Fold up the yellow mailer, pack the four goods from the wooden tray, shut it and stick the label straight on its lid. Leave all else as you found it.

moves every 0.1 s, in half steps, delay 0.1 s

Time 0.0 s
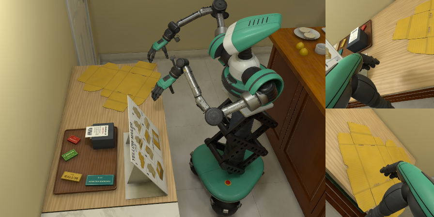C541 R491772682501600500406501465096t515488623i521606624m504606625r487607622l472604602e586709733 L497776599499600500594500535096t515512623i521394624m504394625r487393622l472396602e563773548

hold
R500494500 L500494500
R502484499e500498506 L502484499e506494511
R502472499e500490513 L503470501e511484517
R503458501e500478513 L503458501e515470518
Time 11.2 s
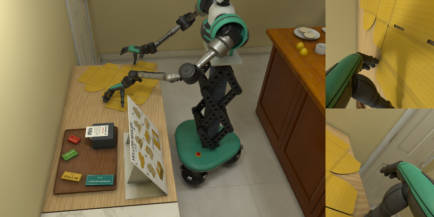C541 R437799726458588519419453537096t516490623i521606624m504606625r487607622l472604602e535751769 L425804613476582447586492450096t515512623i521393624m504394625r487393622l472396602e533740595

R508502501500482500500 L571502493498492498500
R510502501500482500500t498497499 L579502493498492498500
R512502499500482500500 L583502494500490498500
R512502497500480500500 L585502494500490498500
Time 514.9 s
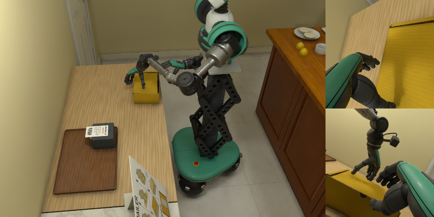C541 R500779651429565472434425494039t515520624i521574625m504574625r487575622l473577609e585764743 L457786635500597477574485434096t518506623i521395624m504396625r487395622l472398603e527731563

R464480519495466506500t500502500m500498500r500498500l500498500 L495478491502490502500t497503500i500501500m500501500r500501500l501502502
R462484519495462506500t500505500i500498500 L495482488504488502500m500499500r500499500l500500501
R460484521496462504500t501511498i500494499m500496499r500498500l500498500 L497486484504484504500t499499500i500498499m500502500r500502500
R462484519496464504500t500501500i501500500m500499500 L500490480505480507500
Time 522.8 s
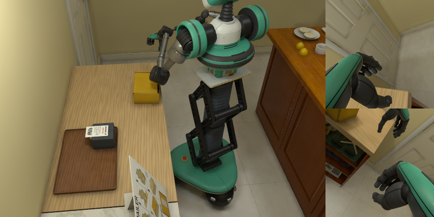C541 R545777745500600500401500489010t515535624i521559625m504560625r488560621l473562609e648728724 L487773728490598514559517421063t515492625i521414626m504414625r488414621l473412609e491761623

B496506458
B497504465
B498503473
B498503481
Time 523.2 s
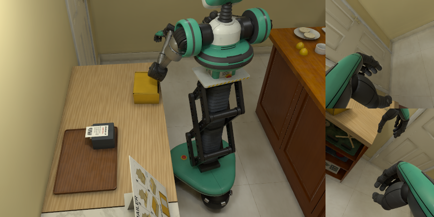C541 R558776746500600500400500501010t515535624i521559625m504560625r488560621l473562609e657728712 L499773736492598515548518414063t515492625i521414626m504414625r488414621l473412609e489761632

B499502489
hold
hold
hold
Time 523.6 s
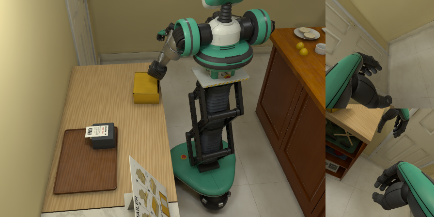C541 R562776746500600500400500505010t515535624i521559625m504560625r488560621l473562609e660728709 L502773739492598516545518412063t515492625i521414626m504414625r488414621l473412609e489761634

L464500473511490503500t500499500m500501500r500501500
L427500445521482506500t500497500i500501500r500502500l500502500
L412502432527480508500t500486499i500506500m500504500
L411502434527478508500t500498500i500503500m500503500r500502500l500502500
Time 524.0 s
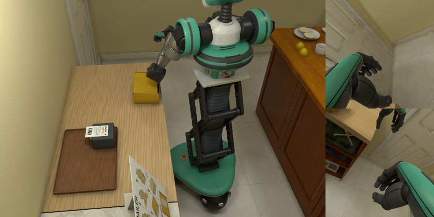C541 R562777747500600500400500505010t515535624i521559625m504560625r488560621l473562609e660728709 L495773734489597522550525417062t515491625i521414626m504415625r488415621l473413609e486761625

L411504435527478508500t500493500i500504500m500504500
L413504436527480508500t500505500i500501500m500501500r500502500l500502500
L415504437529480509500t500503500e501474400
L415504437529480507500t500503500m500501500r500502500
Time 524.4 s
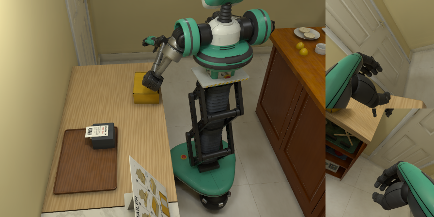C541 R562776746500600500400500505010t515535624i521559625m504560625r488560621l473562609e660728709 L475774720479590539560543433050t515484624i521419626m504419625r488417621l473415609e482757602

L415504435527480506500
L416504433525478508500m499500500r500502500l499501500
L427506430516472509500t500495500i500503500m500501500e552500447
L440506428508468509500t500499500i500502500r500502500l500501500e551502461
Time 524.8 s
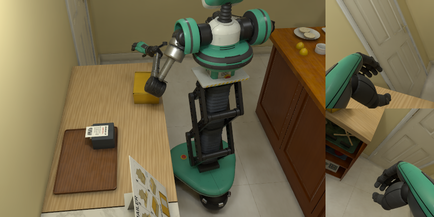C541 R562776746500600500400500505010t515535624i521559625m504560625r488560621l473562609e660728709 L457774707468579552566558452053t515487624i521419626m504419625r488419621l473417609e488754584

L450504424502464509500t500494500i500503500m500502500l500501500e551506469
L453504421497462510500t500501500i501501500l500501500e549508477
L455506420495460509500t500501500l500501500e545508482
L455506420495460509500t500501500m500501500r500501500l500501500e541508487
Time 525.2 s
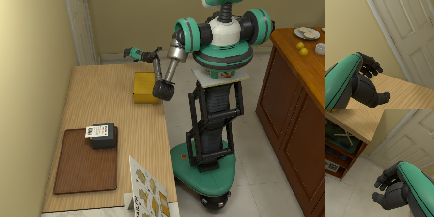C541 R562777746500600500400500505010t515535624i521559625m504560625r488560621l473562609e660728709 L444775690451575544572563471047t515483625i521422626m504421625r488420621l472418609e498754577

L455506420497460510500l500501500e538508493
L455506422495462509500i500501500r500502500l500502500
L453504421496462507500m500501500l500501500
L453506421496460507500l500501500
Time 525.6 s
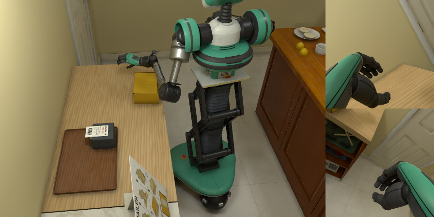C541 R562777746500600500400500505010t515535624i521559625m504560625r488560621l473562609e660728709 L434776672436572527573568489048t515484625i521422626m504422625r488421621l473419609e506755574

L453506421497460510500t500495500i500503500m500501500
L453506421497460510500t500498500i500501500m500502500r500501500l500501500e514510510
L455506422495462509500t500495499i500504499l500501500e505508512
L452504423495462509500t500501500i500501500r500501500l500502500e504512516
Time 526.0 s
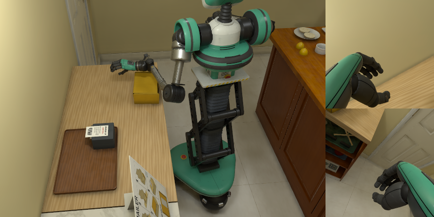C541 R562776746500600500400500505010t515535624i521559625m504560625r488560621l473562609e660728709 L424777654428569506569572508043t515481625i521424626m504423625r488423621l473420609e511757575

L453504421495462509500t500501500m500501500e500514521
L455504422495462509500t500501500r500501500e497514522
L459504423496462507500e495512524
L465504423496460505500m500501500r500501500e493512523
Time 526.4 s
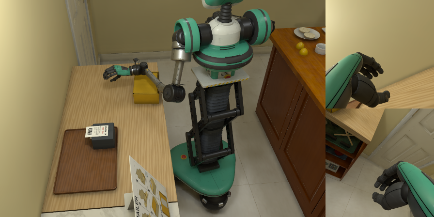C541 R562777746500600500400500505010t515535624i521559625m504560625r488560621l473562609e660728709 L414778637425564483560577523042t515481624i521425626m504424625r488423621l473422609e512759579

L476504422497460503500
L484504422496460501500i500501500r500501500l500501500
L486502423494462498500
L486502423494462498500
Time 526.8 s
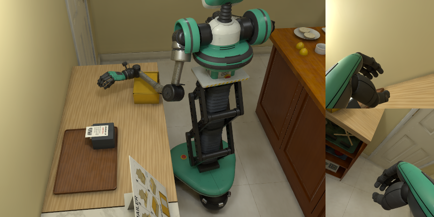C541 R562777746500600500400500505010t515535624i521559625m504560625r488560621l473562609e660728709 L408779619432561461549579537041t515481624i521425626m504425625r488424621l473422609e511762583

L486504421496462501500
L484504420496460501500r500501500l500501500e478504518
L484502420496460499500t500499500m500501500e470502518
L484502422496462499500t500501500i500501500m500500501
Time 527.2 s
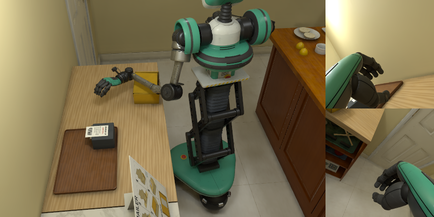C541 R562777746500600500400500505010t515535624i521559625m504560625r488560621l473562609e660728709 L406780601446560441538580547040t515481624i521426626m504425625r488425621l473423609e508763587

L484502422494462500500t500496500i500503500m500501500
L484502420494462500500t500499500i500501500
L484502420496462501500
L483504420496462499500m500501500r500501500l500501500
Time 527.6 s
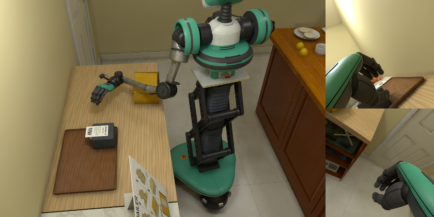C541 R562777746500600500400500505010t515535624i521559625m504560625r488560621l473562609e660728709 L403781583465558426524582552037t515479624i521428626m504426625r488426621l473424609e501763592

L483504420496462499500
L483502418496460501500
L483502418496462501500t500499500
L483502424496464501500
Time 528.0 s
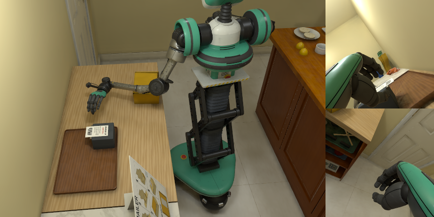C541 R562776746500600500400500505010t515535624i521559625m504560625r488560621l473562609e660728709 L401782566488555418508583554038t515480624i521427626m504427625r488427621l473425609e490760596

L491500453498478499500
L496498484498492499500
hold
L502498501
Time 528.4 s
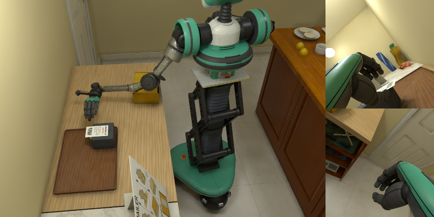C541 R561777746500600500400500505010t515535624i521559625m504560625r488560621l473562609e660728709 L399782555502553415499585553037t515479624i521427626m504427625r488427621l473425609e480755600

L501500498
L500510485
L500518473
L500522465
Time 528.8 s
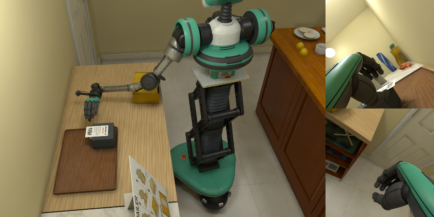C541 R562777746500600500400500505010t515535624i521559625m504560625r488560621l473562609e660728709 L399783554502553415499585553037t515479624i521427626m504427625r488427621l473425609e480755600

L500520465
L500516471
L501514477
L500512479
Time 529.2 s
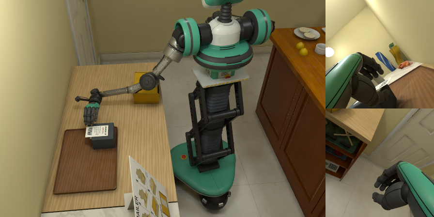C541 R562776746500600500400500505010t515535624i521559625m504560625r488560621l473562609e660728709 L399787547502553415499585553037t515479624i521427626m504427625r488427621l473425609e478753599

L499510481
L501506490
hold
L500500500
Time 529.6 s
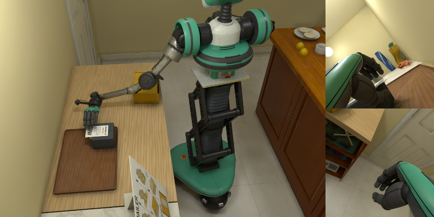C541 R562777746500600500400500505010t515535624i521559625m504560625r488560621l473562609e660728709 L399789543502553415499585553037t515479624i521427626m504427625r488427621l473425609e477752598

Lt500498500i500504500m500503500r500502500l500502500
Lt500496500i500506500m500505500r500505500l500505500
Li500506500m500505500
Lt500496500i500506500m500505500r500505500l500505500
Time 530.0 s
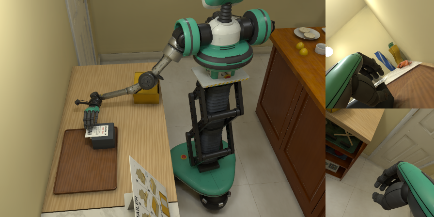C541 R562777746500600500400500505010t515535624i521559625m504560625r488560621l473562609e660728709 L399789543502553415499585553030t515476624i521432626m504431625r488430621l473428609e477752598

Lt500497500i500506500m500505500r500505500l500505500
Lt499497500i500506500m500505500r500505500l500505500
Lt499496500i500507500m500505500r500505500l500505500
Li500507500m500505500r500505500l500505500
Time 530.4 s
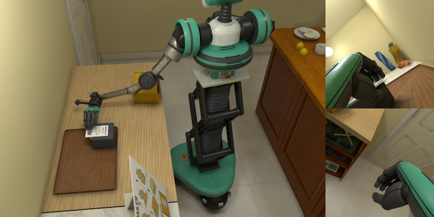C541 R562777746500600500400500505010t515535624i521559625m504560625r488560621l473562609e660728709 L399789543502553415499585553020t515473624i521439626m504437625r488436621l473434609e477752598

Lt500496500i500507499m500505500r500505500l500505500
Lt500496500i500507499m500505500r500505500l500505500
Lt500496500i500502499m500505500r500505500l500505500
Lt500496500m500505500r500505500l500505500
